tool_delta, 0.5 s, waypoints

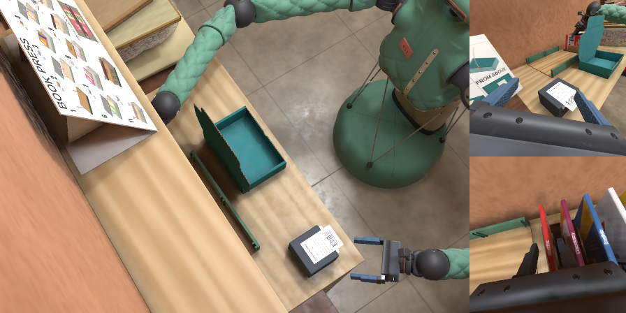R -344 1622 657, -52 78 -33, -54 0 84, 37. L 327 1589 294, -95 26 14, 22 31 93, 110. Base. Camera 1776, -2 93 36, 100 2 0

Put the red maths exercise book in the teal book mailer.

R490501512500500500487 L500500500500500500500 B500500500
